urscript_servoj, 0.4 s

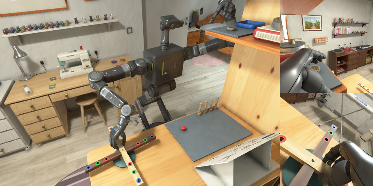R joints 70 93 -90 114 41 -78 122, 350 -565 73, 16 -1 -99, 9 -100 3, 24, tips 15 25 125, 20 65 125, 4 64 125, -13 62 122, -27 61 110. L joints 118 43 -35 100 98 -85 66, 332 113 680, 14 -74 -65, -88 21 -43, 96, tips 15 12 123, 21 -106 124, 4 -106 125, -13 -107 122, -28 -104 102. Torso joints 290. Base. Camera 968 -710 848, -75 37 -55, 48 88 -7
servoj([1.2264, 1.6214, -1.5647, 1.9962, 0.7217, -1.3653, 2.1327]) # right
rq_move(191) # right
set_thumb([0.015, 0.025, 0.125]) # right
set_index([0.020, 0.065, 0.125]) # right
set_middle([0.004, 0.064, 0.125]) # right
set_ring([-0.013, 0.062, 0.122]) # right
set_little([-0.027, 0.061, 0.110]) # right
servoj([2.0573, 0.7541, -0.6155, 1.7427, 1.7076, -1.4783, 1.1552]) # left
rq_move(0) # left
set_thumb([0.015, 0.012, 0.123]) # left
set_index([0.021, -0.106, 0.124]) # left
set_middle([0.004, -0.106, 0.125]) # left
set_ring([-0.013, -0.107, 0.122]) # left
set_little([-0.028, -0.104, 0.102]) # left
set_torso([0.290])
set_base([0.000, 0.000, 0.0000])

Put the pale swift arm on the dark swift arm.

servoj([1.2167, 1.6151, -1.5714, 1.9883, 0.7124, -1.3533, 2.1450]) # right
rq_move(232) # right
set_thumb([0.016, 0.056, 0.114]) # right
set_index([0.020, 0.048, 0.119]) # right
set_middle([0.004, 0.056, 0.122]) # right
set_ring([-0.012, 0.056, 0.120]) # right
set_little([-0.027, 0.062, 0.110]) # right
set_base([0.000, 0.000, -0.0001])
